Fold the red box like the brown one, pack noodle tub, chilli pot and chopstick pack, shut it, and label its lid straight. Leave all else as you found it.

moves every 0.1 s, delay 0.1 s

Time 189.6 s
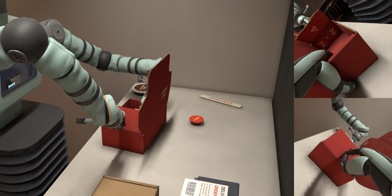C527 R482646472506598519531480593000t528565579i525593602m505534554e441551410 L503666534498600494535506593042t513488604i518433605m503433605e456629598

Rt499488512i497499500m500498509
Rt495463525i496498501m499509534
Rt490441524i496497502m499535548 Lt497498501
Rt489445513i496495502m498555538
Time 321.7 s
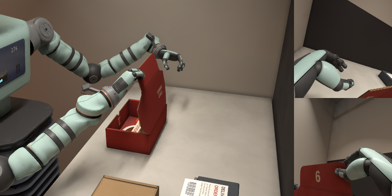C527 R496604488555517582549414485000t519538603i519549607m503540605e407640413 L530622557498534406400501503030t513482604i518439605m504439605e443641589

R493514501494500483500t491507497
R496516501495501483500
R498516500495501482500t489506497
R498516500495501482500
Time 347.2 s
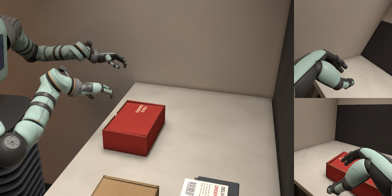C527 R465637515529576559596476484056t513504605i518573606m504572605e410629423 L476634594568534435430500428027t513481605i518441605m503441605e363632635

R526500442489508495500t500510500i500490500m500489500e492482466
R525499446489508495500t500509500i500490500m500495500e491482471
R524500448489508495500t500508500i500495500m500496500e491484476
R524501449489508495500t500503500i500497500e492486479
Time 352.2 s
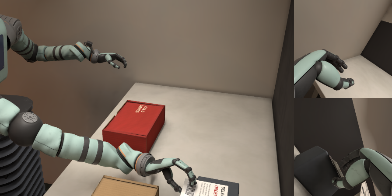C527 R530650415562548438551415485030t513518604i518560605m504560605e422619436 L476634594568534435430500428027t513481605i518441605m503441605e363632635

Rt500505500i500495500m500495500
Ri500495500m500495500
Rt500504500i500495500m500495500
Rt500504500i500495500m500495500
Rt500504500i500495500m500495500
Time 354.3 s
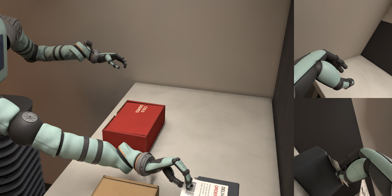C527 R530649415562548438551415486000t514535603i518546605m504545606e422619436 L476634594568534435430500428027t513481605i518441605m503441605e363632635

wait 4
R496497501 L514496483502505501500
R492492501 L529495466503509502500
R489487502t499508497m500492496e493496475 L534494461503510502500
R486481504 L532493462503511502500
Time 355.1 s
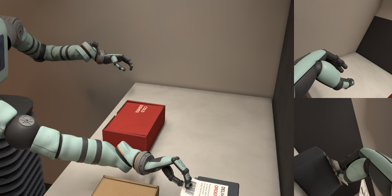C527 R528647415562548438551415486000t514535603i518545605m504543605e420618429 L487633582559538429423501436027t513481605i518441605m503441605e378631634

R483477504 L530492462503511502500
R485476503m500496498 L532493462503511502500
R488476502 L535494461504511502500
R489474502 L535494461504511502500
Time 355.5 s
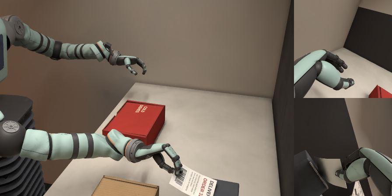C527 R521636417562549438551416485000t514535603i518545605m504542605e416616418 L502631562544544422412501452027t513481605i518441605m503441605e400626629

R490470501 L534494461503511502500
R489468504e498489488 L533493461503511502500e546478476
R487479518e501496498 L533493461504511502500
R486491531e503507509 L530494464504511502500
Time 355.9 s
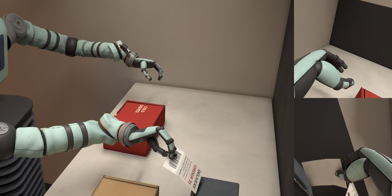C527 R517626421562549439551416485000t514535603i518545605m504542605e414613413 L515629547531548418406501466027t513481605i518441605m503441605e420617618

R486497538500501499500e504512516 L515498479507514498500
R485498539t498508497 L500501495510517494500
R484497540 L493502503511517492500
R484498540499501500500t497505498i499495498m500497498 L491501503511517491500
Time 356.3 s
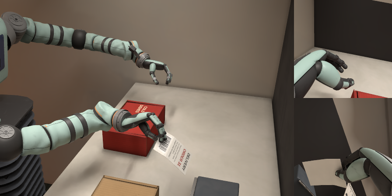C527 R511626441562548438551415485000t514535603i518545605m504542605e415619420 L517631542513559421401513493027t513481605i518441605m503441605e426607616

R485499538t497503498i500496498m500498498e506511524 L492502502511518492500
R486499538500501500500e506509524 L492503501511518492500
R486498539m500498499 L491503500511518492500
R485498538t498505499 L491503500511518492500
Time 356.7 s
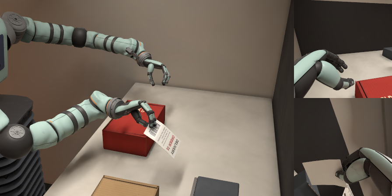C527 R505625459561548437551415484000t513534603i518544604m504542604e417625431 L514633543501571429405524523027t513481605i518441605m503441605e427608615

R485498538 L491503501511518492500
R485498538500501500500 L491503501512518492500
R485498538e503505532 L492502500512518491500
R485498538e502503531 L492502500511518491500
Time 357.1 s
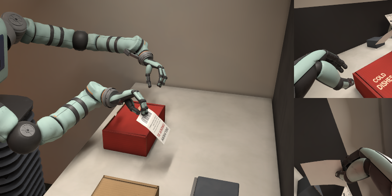C527 R499625476560548436551415484000t513534604i518544604m503543605e418629444 L510635544493582444420529552027t513481605i518441605m503441605e428610612

R485498538e500504533 L491503501511518492500
R485498537500501500500e499503534 L491503500512518493500
R485498537 L491502500512517492500
R485498538 L491503500511517492500
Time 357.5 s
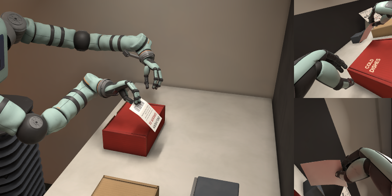C527 R493625494560548436551415483000t513534604i518544604m503543605e417631459 L507638546491592461441527576027t513481605i518441605m503441605e431609609

R485498538 L491503500511518492500
R486498535500501500500e497494532 L490503500512518492500
R491498521 L490503500512517492500
Rt499507497i499496499m500496498 L491503500511517492500
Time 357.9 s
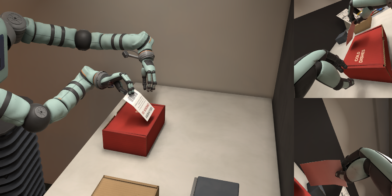C527 R489625507559548435550415483000t513534604i518544604m503543605e416630472 L503640547496598479468518593027t513481605i518441605m503441605e433607606

Rt499505498i499497499 L490503499511518493500
R499498498 L490502499511517493500
Rm501497499 L494501499507510496500
Rt499506498 L497499500502503499500
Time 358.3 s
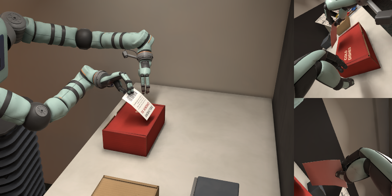C527 R489625506559548435550415483000t513534604i517544604m504542605e416630472 L501642547501600492488508599027t513481605i518441605m503441605e434606605

hold
L499498499
hold
hold
R499499498
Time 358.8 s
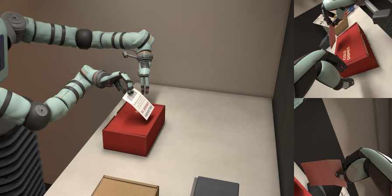C527 R489625506559548435550415483000t513534604i517544604m504542605e416630472 L501642547501600491488509599027t513481605i518441605m503441605e434606604

R500499498 L498498498
hold
hold
hold
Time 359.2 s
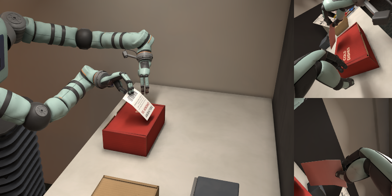C527 R489625506559548435550415483000t513534604i517544604m504542605e416630472 L501642547501600491488509599027t513481605i518441605m503441605e434606604

Lt503498500i500497500
Lt523487497i501481500m500489503
Lt539470487i502462494m500467502
Lt538456473i504448479m500443489
Lt517450464i503462480m501447480
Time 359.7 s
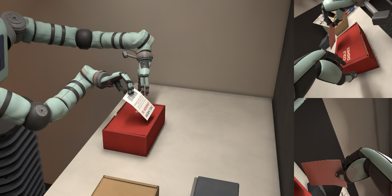C527 R489625506559548435550415483000t513534604i517544604m504542605e416630472 L501642547501600491488509599037t552454594i520403599m503406607e434606604

Lt496459468m501466480
Lt488475482i501493493
Lt494491492i501495495m500494494
Lt494496499
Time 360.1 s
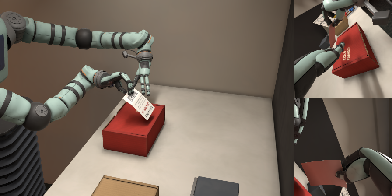C527 R489625506559548435550415483000t513534604i517544604m504542605e416630472 L501642547501600491488509599024t551415563i522383585m504373588e434606604

R499500499498499500500 L502498497500502500500t496499501
R499502500495498501500 L507498493500507500500t497499501
R499504501493497502500e506494494 L511498491501510499500t499499500
R500504501493496503500e508492493 L512499490501511499500
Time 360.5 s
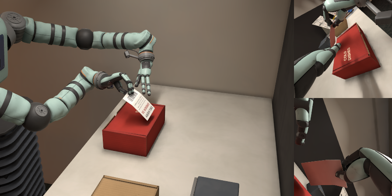C527 R489626507560544434552415490000t513534604i517544604m504542605e417629470 L504642545500600491497509600025t547413563i523380582m504371586e438604597

R500504502493496503500e505494495 L508498492500509500500
R499504502492497502500e504496497 L502498495
R499503502494498502500
hold
